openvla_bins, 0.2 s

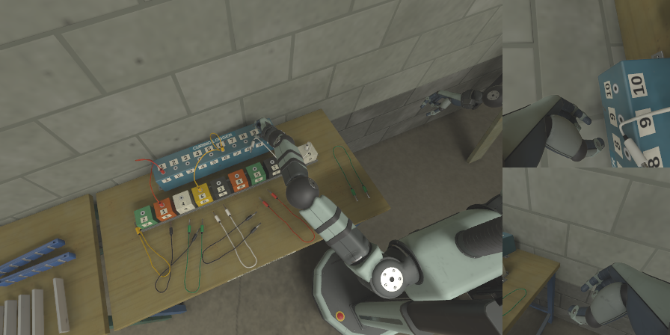R 674 -223 1016, -51 52 69, -24 -85 47, 15, tips 13 20 104, 12 59 106, 6 36 62, -8 34 55. L 23 -157 1143, -58 17 79, -19 92 -34, 15, tips 12 -20 104, 13 -59 105, 6 -36 62, -8 -34 55. Base. Camera 1915, -6 -46 -89

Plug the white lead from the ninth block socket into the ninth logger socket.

128 128 128 128 128 128 48 128 128 128 128 128 128 128 128 128 128 128 128 126 130 124 138 138 103 49 128 128 128 128 128 128 128 128 128 128 128 128 128 128 128
